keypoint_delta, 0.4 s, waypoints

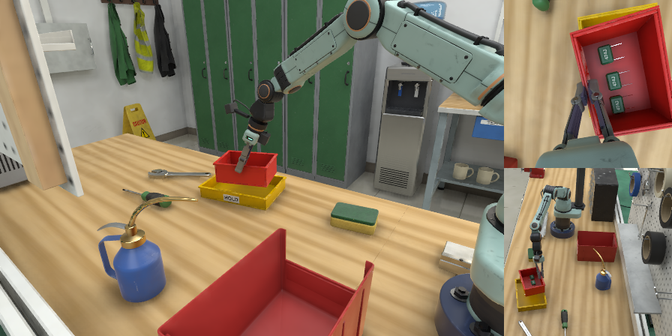R -41 291 722, -39 91 13, 32 0 95, 3. Camera 402, -2 38 92, 100 5 0

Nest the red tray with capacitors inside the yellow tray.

R479507522505501516506501506
